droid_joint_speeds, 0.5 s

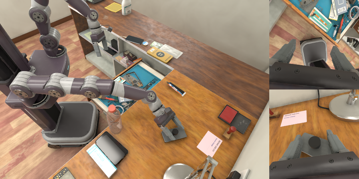R joints 5 87 -10 32 114 -38 83, 785 -373 138, 61 -61 -50, -71 -71 0, 66. L joints 7 3 8 127 30 38 133, 375 160 214, 16 -29 -94, -30 -93 23, 94. Torso joints 545. Camera 567 -681 889, 2 61 -79, 100 -2 1

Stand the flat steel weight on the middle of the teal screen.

[0.00, -0.04, 0.01, 0.04, -0.01, 0.00, 0.01, 0.80, 0.00, 0.00, 0.00, 0.00, 0.00, 0.00, 0.00, 0.00, 0.000]
